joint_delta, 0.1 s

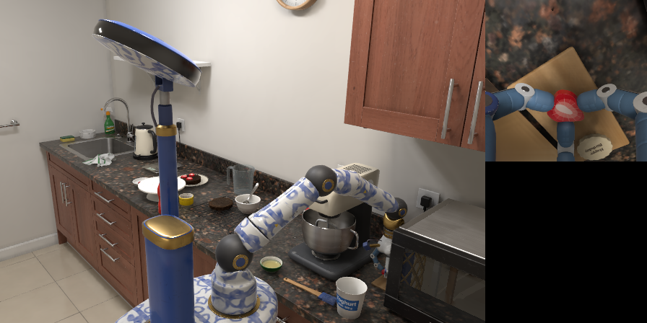R joints 21 49 -1 72 1 60 -50, 593 -211 46, 0 0 -100, 88 47 0, 25, tips 0 -21 133, 18 10 133, -17 9 133. Torso joints 576. Base. Camera -655 -824 871, 64 71 -31, 74 -67 1

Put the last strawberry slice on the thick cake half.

R515412503608496483472497t500501499i498499499m501499499
